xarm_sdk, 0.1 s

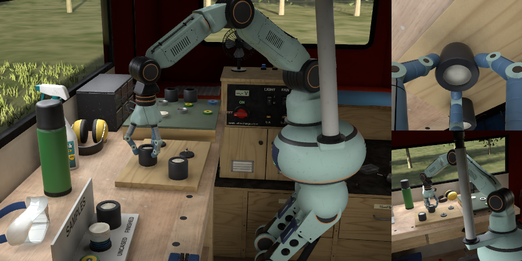R 476 350 68, 0 -1 -100, -96 -29 0, 52, tips 0 -34 146, 30 18 146, -29 16 146. Base. Camera 184 1693 609, 10 -94 -33, -99 -11 0
arm.set_servo_cartesian([476.1, 349.9, 68.4, 179.9, -0.4, -73.0])
arm.set_gripper_position(309)
arm.move_thumb(0.0, -33.9, 146.4)
arm.move_index(30.0, 17.9, 146.2)
arm.move_middle(-28.6, 16.0, 146.2)
base.move(0.0, 0.0, 0.0)

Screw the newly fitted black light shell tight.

arm.set_servo_cartesian([476.1, 349.9, 68.4, 179.9, -0.4, -99.5])
arm.set_gripper_position(223)
arm.move_thumb(0.0, -21.3, 142.7)
arm.move_index(14.8, 9.5, 141.4)
arm.move_middle(-13.9, 8.7, 141.2)
base.move(-0.1, 0.2, 0.0)
